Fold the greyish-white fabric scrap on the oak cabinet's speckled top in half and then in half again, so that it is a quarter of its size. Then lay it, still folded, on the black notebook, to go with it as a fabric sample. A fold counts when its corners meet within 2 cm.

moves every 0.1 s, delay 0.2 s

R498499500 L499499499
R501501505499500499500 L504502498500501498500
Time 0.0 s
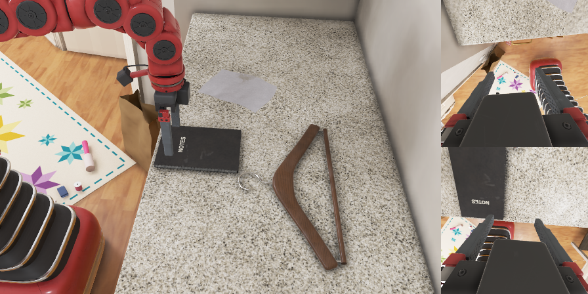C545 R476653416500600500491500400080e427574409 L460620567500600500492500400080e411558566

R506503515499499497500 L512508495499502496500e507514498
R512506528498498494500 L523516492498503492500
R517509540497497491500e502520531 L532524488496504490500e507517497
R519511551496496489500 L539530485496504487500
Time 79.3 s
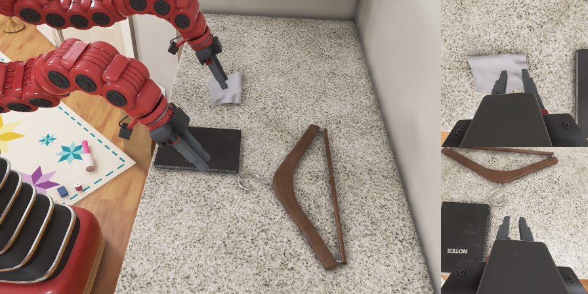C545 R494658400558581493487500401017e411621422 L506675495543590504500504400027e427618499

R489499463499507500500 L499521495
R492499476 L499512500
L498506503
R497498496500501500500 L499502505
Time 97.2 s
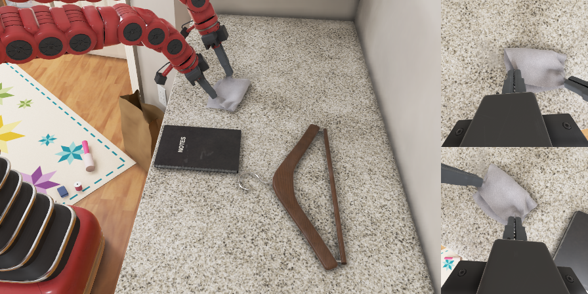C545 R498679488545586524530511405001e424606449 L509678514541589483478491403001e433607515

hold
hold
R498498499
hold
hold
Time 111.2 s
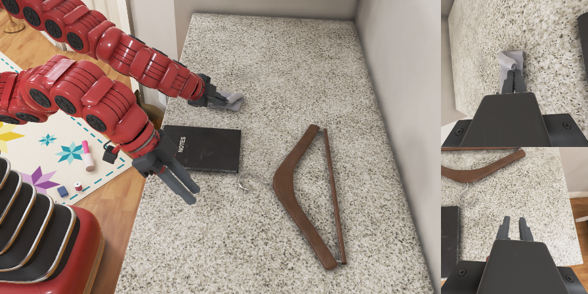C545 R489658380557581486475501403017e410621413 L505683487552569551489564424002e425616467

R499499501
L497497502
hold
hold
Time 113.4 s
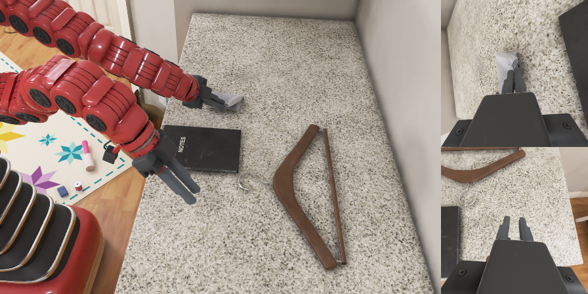C545 R490658381557581486475501403017e410621413 L503683483556569546483564425002e419617463

L497494503
L496491501
L494490500
L492490497
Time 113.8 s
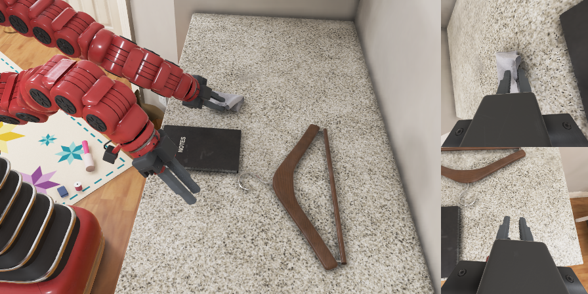C545 R490658381557581486475501403017e410621413 L503683484556569546483564425014e419616463

L491488496498500501500
L491485494495501502500
L493482496489501503500
L494483498483501505500
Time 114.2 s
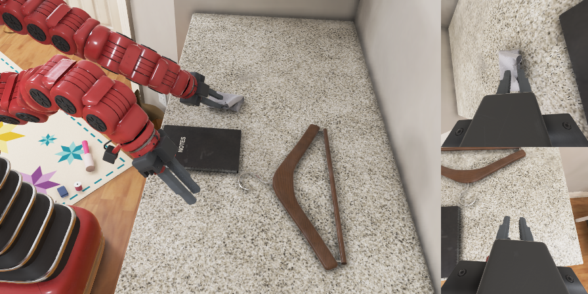C545 R490658381557581486475501403017e410621413 L502680483556569546482564425014e418613461

L498486503479501506500
L501489506477502507500
L507491508476502507500
L511492510476502507500e537457557
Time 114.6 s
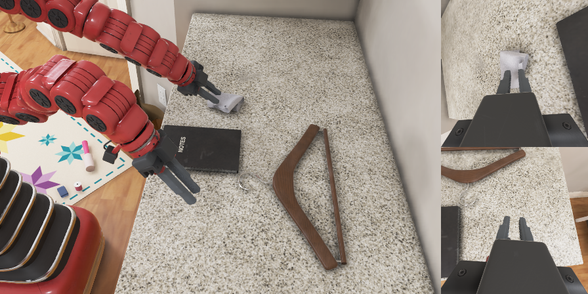C545 R490658381557581486475501403017e410621413 L500675482554577534479551417014e419598464

L513493511476502507500e541464562
L514493513476503506500e540470566
L513495516477502506500e538479565
L511495517478502506500e531490560
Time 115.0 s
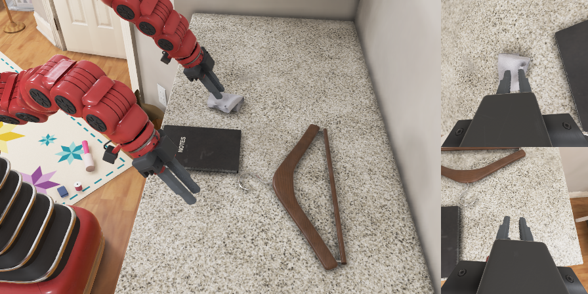C545 R490658381557581486475501403017e410621413 L503674484548587513475527407014e429584479

L507496513483502504500
L503497507
hold
hold
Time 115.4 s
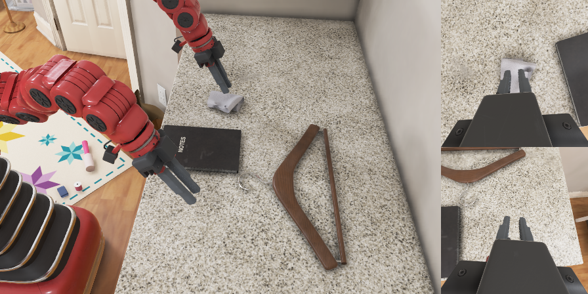C545 R490658381557581486475501403017e410621413 L508673488543590492472504404014e439579497

hold
hold
L500501495500499499500
L500502490e497510487
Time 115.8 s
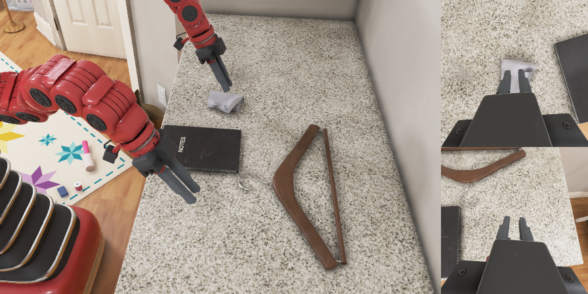C545 R490658381557581486475501403017e410621413 L508673489542590487471500404014e440578500

L501503485500498498500e496515482
L502503484499498498500e495517482
L503504484499498498500
L503506485499498498500
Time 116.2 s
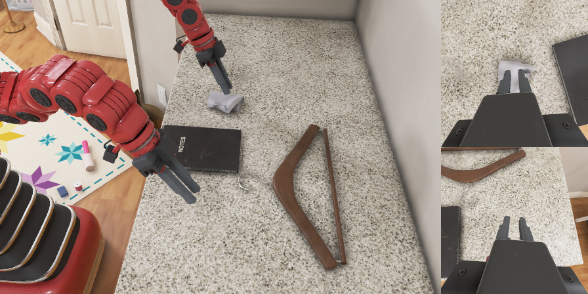C545 R490658381557581486475501403017e410621413 L508674486543590488472500404014e439580497

L501510488
L502513493500499498500
L503513498
L504513503
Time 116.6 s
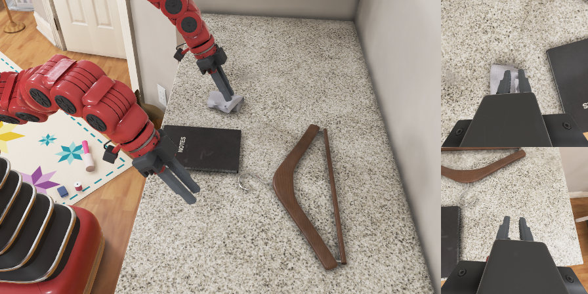C545 R490658381557581486475501403017e410621413 L509676481544589488474499403014e438585493

L505512509
L505510513
L506508514
L506506513
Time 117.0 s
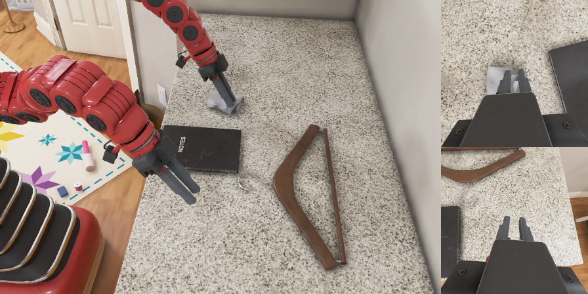C545 R490658381557581486475501403017e410621413 L511681481545588488474500403014e438590492

L503510511
L500512506
L500508503500500500500
hold
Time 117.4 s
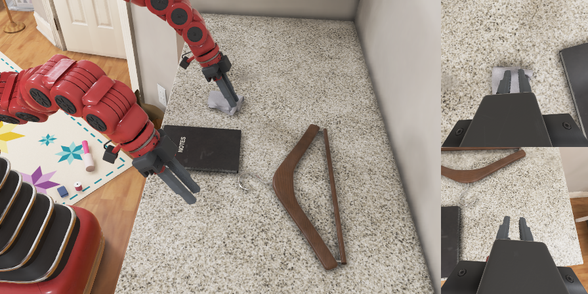C545 R490658381557581486475501403017e410621413 L513684485545588488474500403014e439596495

hold
hold
hold
hold
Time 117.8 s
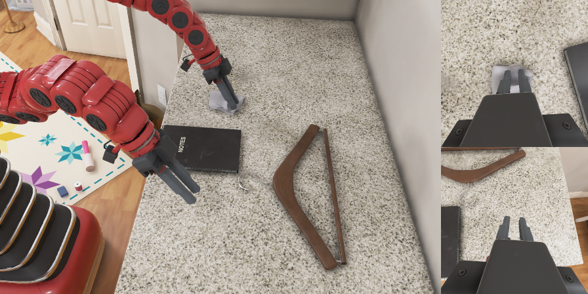C545 R490658381557581486475501403017e410621413 L513686486545588488474500403014e439599495

L499500501e495515499
Le493522498
Le489526499
Le489527501
Le491526503
